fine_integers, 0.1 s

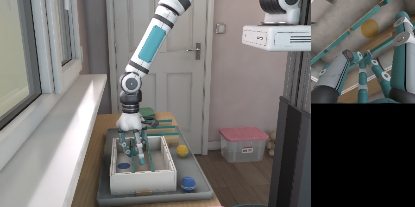R 619 231 808, 0 8 -100, 99 13 1, 1, tips 0 -9 146, 94 -30 143, 5 6 148, -6 7 147, -88 -29 145. Base. Camera 512 1178 1256, 2 -96 -27, -100 -2 -1
61943,23060,80764,-20387,-23182,-951,139,0,-889,14624,9409,-3037,14345,473,640,14778,-616,689,14672,-8848,-2854,14485,0,0,0

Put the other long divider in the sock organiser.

61919,23066,80535,-20387,-23183,-961,0,-100,-88,14224,9472,-3045,14293,-129,-265,14174,-216,186,14370,-8854,-2867,14477,-12,0,0
